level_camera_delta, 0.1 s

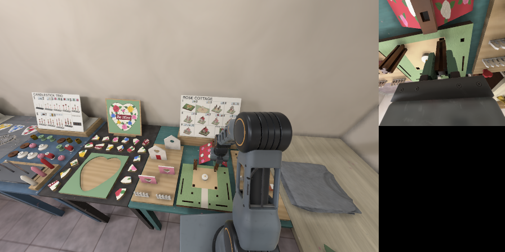R 167 663 424, 0 100 0, 99 0 -11, 22. Base. Camera 766, 0 66 75, 100 0 0

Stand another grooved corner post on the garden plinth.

R500502500501500500492 B500500500
